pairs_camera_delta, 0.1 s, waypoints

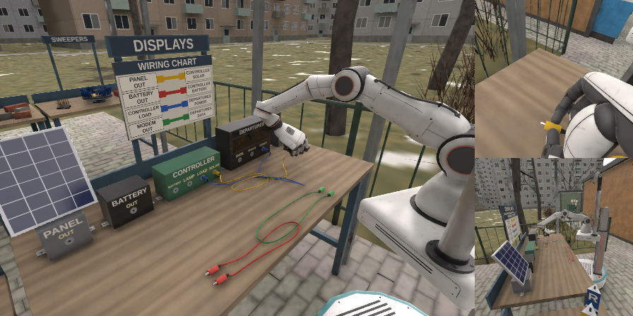R 291 -28 1274, 17 64 74, 86 27 -43, 0, tips 24 51 154, 26 82 157, 9 64 89, -14 60 80, -31 59 72. Base. Camera 594, -1 -90 -44

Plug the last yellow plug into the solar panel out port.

position x=+0 y=+0 z=+0 rotation rx=+0.1 ry=-0.3 rz=-0.8 grip=-1 thumb thumb_x=+1 thumb_y=+3 thumb_z=-2 index index_x=+1 index_y=-3 index_z=-2 middle middle_x=+0 middle_y=-1 middle_z=+0 ring ring_x=+0 ring_y=+0 ring_z=+0 little little_x=+0 little_y=+0 little_z=+0 | base forward=-8 left=+16 turn_left=+0.0
